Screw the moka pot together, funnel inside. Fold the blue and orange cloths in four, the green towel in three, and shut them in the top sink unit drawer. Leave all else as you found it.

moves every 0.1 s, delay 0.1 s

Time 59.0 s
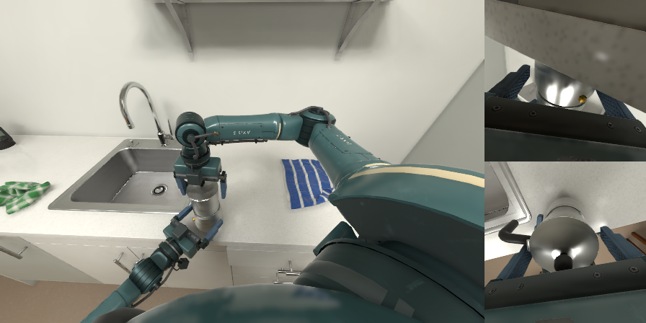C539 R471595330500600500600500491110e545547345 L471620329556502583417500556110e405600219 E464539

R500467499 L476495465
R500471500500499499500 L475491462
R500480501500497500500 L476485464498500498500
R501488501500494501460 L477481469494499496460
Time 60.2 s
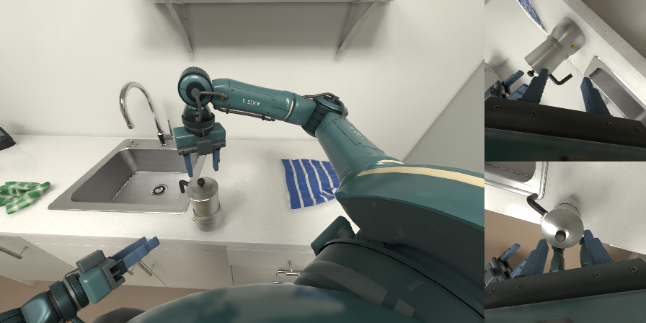C539 R473575333492600498587508549055e549540345 L442602298551534579425562522051e376563192 E464539

R504493506503470505500 L479481487469485482500
R504493505503471505500 L480482487470483483500
R504494505503471505500 L479481487471481483500e499478492
R504494506504470505500e512498499 L477482486471478484500
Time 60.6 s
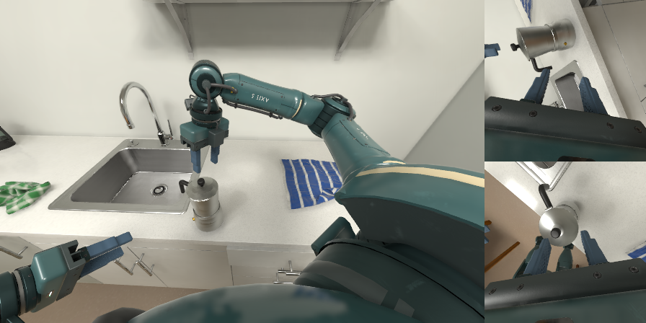C539 R475572335486599496557511581051e554541344 L432594292545555570445579473050e374550187 E464539

R504494506504470505500 L477481486472477486500
R504493506505470505500 L478481486473475487500
R504493505505471506500 L478481487474474489500
R504493505505471506500 L477482486474473490500
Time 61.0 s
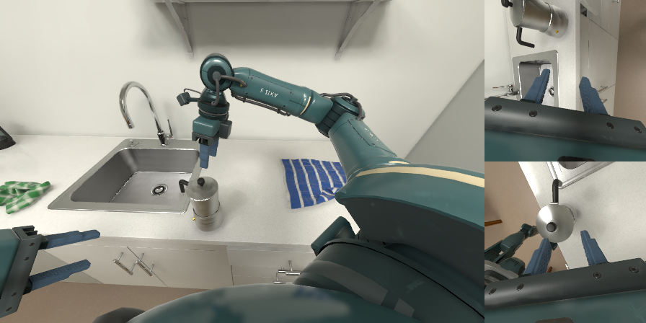C539 R477569338481598494516509598051e558540344 L422585286537573557479567428050e374542185 E464539

R504494505506471506500 L477481486475471491500
R504494506506471506500 L477481486476469492500
R504494505506472505500 L478481486478469494500
R504494505507474505500 L479482486480470496500e500484507
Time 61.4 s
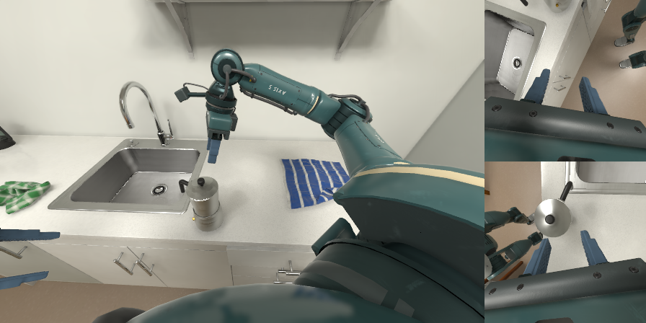C539 R478567340475597493478502598051e562541343 L414577281529585543516540410050e374536186 E464539

R503495504506478505500 L482485488483475497500e500485507
R502496503504483504500 L486488491487481498500
R501498502502491502500 L492494496493490499500
L498499499498497500500
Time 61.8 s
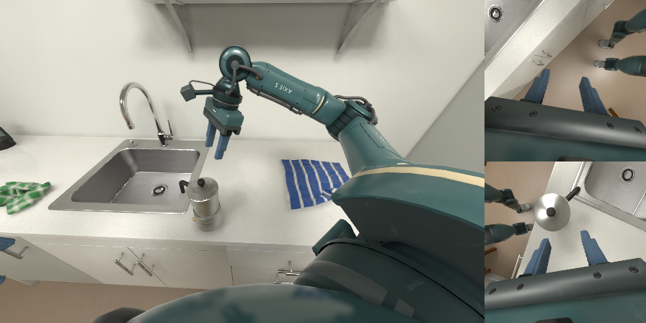C539 R480565342471595491446491583051e565542342 L406571276520594528554514417050e374531189 E464539

L500500500
R500500500500500500500
L500500500500500500500
hold
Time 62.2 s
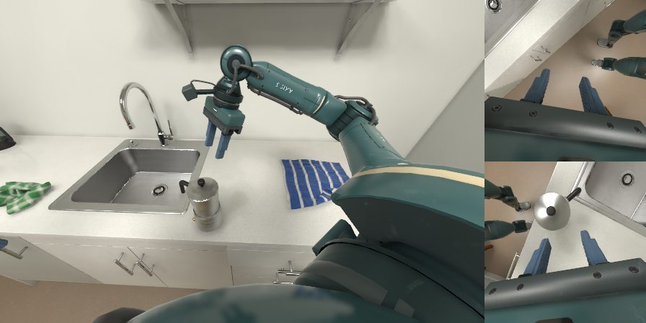C539 R480565342470595490442490581051e565542342 L405570275518595525558510419050e374531190 E464539

B499497496
B498493489
B497488480
B495483472
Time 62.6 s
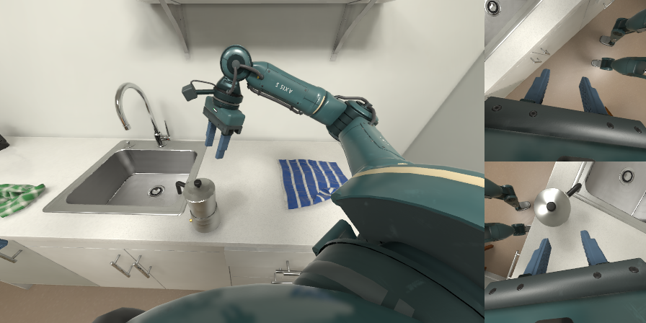C539 R480565342471595490441490580051e564542342 L405570275518595525559510420050e374531189 E464539

B494478465
B493474458
B491471452
B490469447
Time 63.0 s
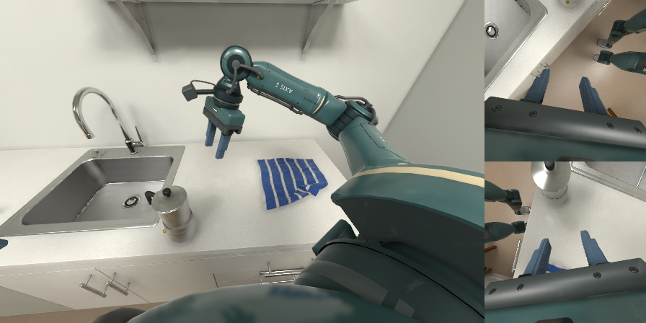C539 R480565342471595490442490580051e565542342 L405570275518595525558510419050e374531190 E464539

B489466443
B489464441
B489464440
B489464439
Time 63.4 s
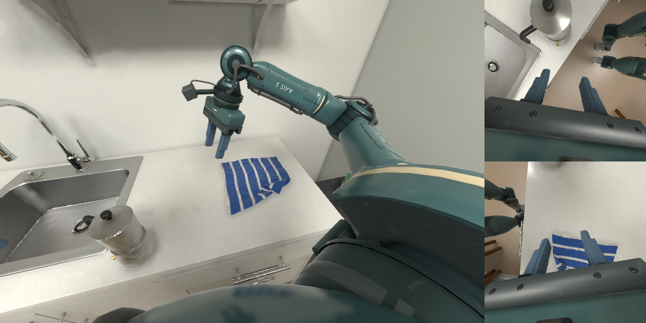C539 R480565342470595490442490581051e561542342 L405570275518595525558510419050e373531186 E464539

B488464439
B488464440
B489466444
B491469449
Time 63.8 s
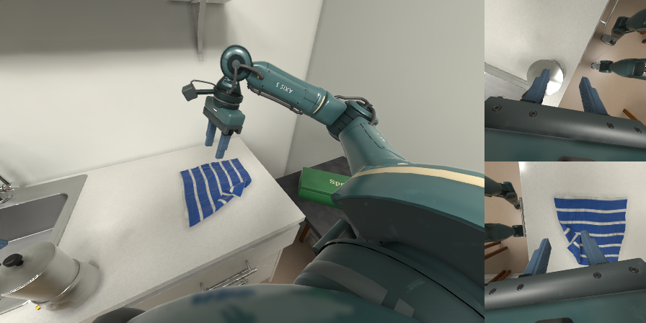C539 R480565342470595490442490581051e565542342 L405570275518595525558510419050e374531190 E464539

B492472453
L499500500 B493475459
B494479465
B495484473
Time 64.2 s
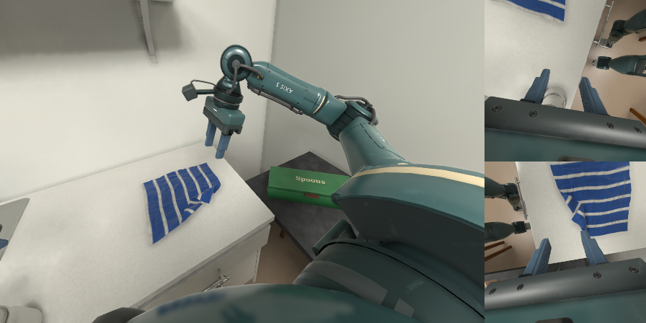C539 R480565342470595490442490580051e563542342 L404570275518595525558510419050e373531188 E464539

B497488480
B498493489
hold
hold
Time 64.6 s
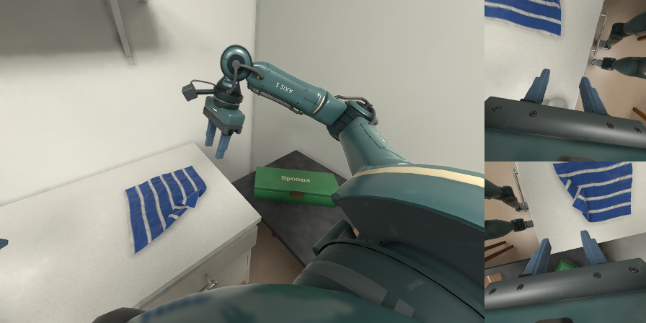C539 R480565342470595490442490581051e565542342 L404570275518595525558510419050e373531189 E464539

hold
hold
hold
hold
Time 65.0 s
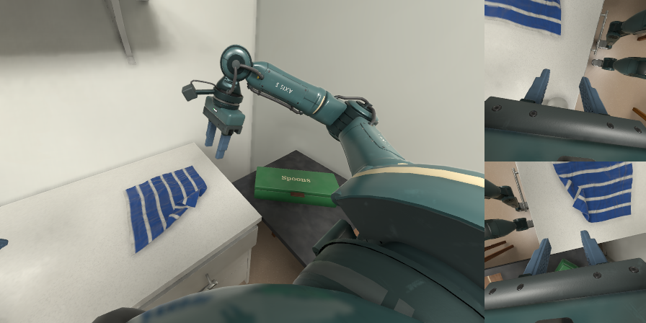C539 R480565342470595490442490580051e565542342 L404570275518595525558510420050e374531190 E464539

hold
E501500
E515501
E542503
E575506
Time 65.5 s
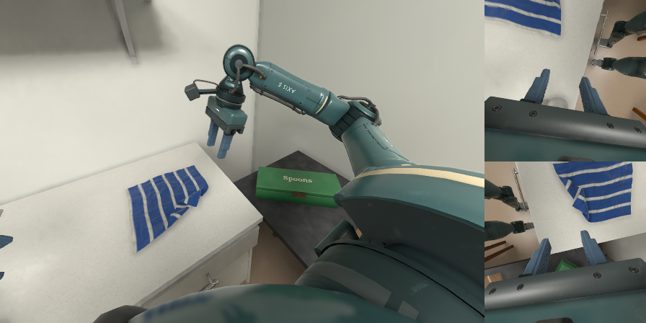C539 R481565342470595491443490581051e567542341 L405570276519595525557510419050e373531191 E465539

E597507
E600508
E580506
hold
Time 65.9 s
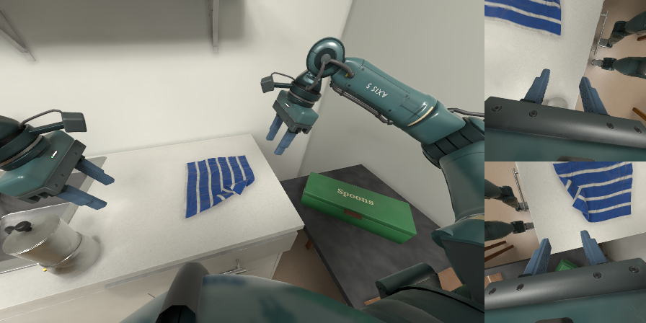C541 R526564341469595503479490597051e605542306 L431569310527595516521510403050e368530244 E487541

hold
hold
hold
hold
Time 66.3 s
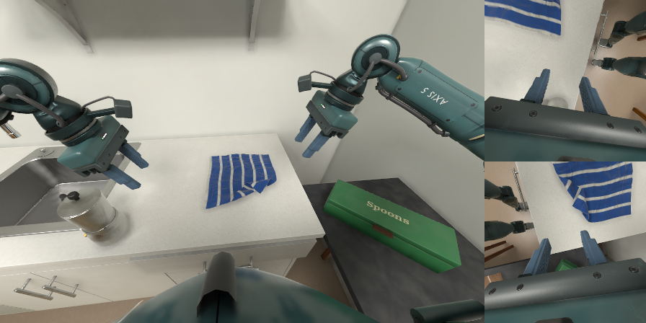C541 R539564337470595507490490599051e613541294 L440569317529595513510510401050e371530259 E494541

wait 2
R496512503498507499460 L502508509
R491525506495515497460 L505518520499500499500
R486537510492522495460 L507527530497500498500
R483545513491527495463 L508532537
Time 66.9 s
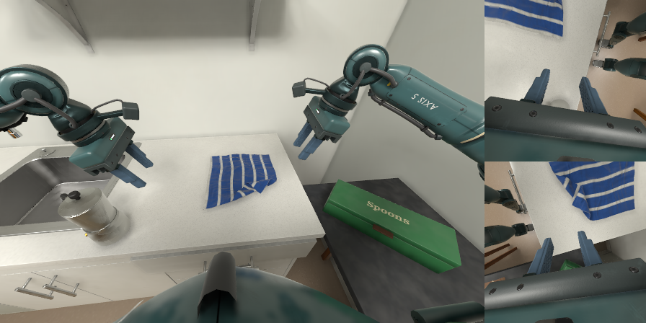C541 R537569338472596506500493600037e611543295 L441573321529595512510510401050e372531263 E494541

R481551513491531494500 L509536541498500499500
R481552513492532493500 L510537542498500498500
R481552513494532493500 L510538542498500498500
R481551513495533493500 L510537542498500498500
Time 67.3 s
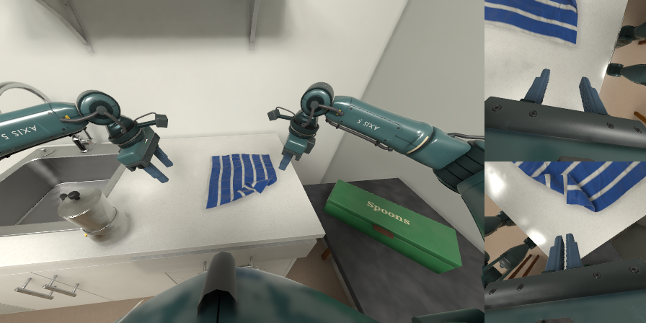C541 R530590343484599503542504591001e602549303 L445587337531595508510505401050e379536275 E494541

R482550512495532494500 L509536541498500499500e529514531
R482547512496530494500 L509534539498500499500e531514529
R485539510498525494500 L508529533498500499500e529514524
R489529507499519495500 L506522525
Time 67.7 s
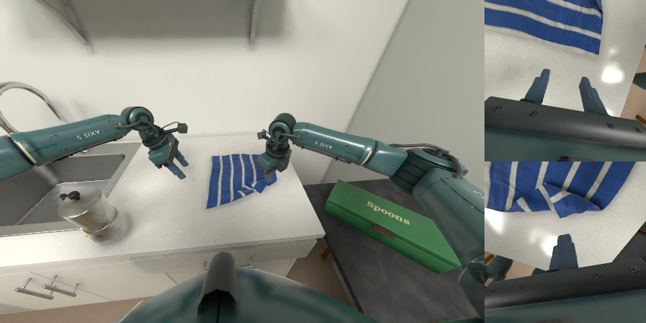C541 R522611349495600501579503561000e589558309 L449603354533594504510501400050e392543288 E494541

R494516504499511498500 L503511514500500499500
hold
hold
hold
